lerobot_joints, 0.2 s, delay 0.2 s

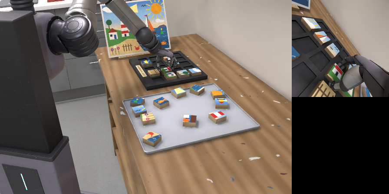R joints 121 -14 -31 110 -25 6 84, 476 -341 38, 0 0 -100, 53 -85 0, 45, tips 13 10 104, 20 67 105, 6 67 105, -8 37 47. Torso joints 749. Base. Camera -721 -599 610, 83 25 -51, 26 -96 -5
{"j1.pos": 120.9, "j2.pos": -14.4, "j3.pos": -31.1, "j4.pos": 110.1, "j5.pos": -24.8, "j6.pos": 5.7, "j7.pos": 83.9, "grip.pos": 55, "thumb_x.pos": 12.6, "thumb_y.pos": 10.2, "thumb_z.pos": 104.5, "index_x.pos": 20.0, "index_y.pos": 67.3, "index_z.pos": 105.1, "middle_x.pos": 5.6, "middle_y.pos": 67.4, "middle_z.pos": 105.5, "ring_x.pos": -8.2, "ring_y.pos": 36.8, "ring_z.pos": 46.6, "t1.pos": 748.7, "forward.pos": 0.0, "left.pos": 0.0, "turn_left.pos": 0.0}

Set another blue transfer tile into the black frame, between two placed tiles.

{"j1.pos": 128.7, "j2.pos": -11.3, "j3.pos": -32.3, "j4.pos": 116.2, "j5.pos": -28.6, "j6.pos": 7.0, "j7.pos": 80.0, "grip.pos": 58, "thumb_x.pos": 12.5, "thumb_y.pos": 9.4, "thumb_z.pos": 104.4, "index_x.pos": 20.1, "index_y.pos": 67.6, "index_z.pos": 105.0, "middle_x.pos": 5.7, "middle_y.pos": 69.0, "middle_z.pos": 105.5, "ring_x.pos": -8.2, "ring_y.pos": 35.8, "ring_z.pos": 50.7, "t1.pos": 748.7, "forward.pos": 0.0, "left.pos": 0.0, "turn_left.pos": 0.0}
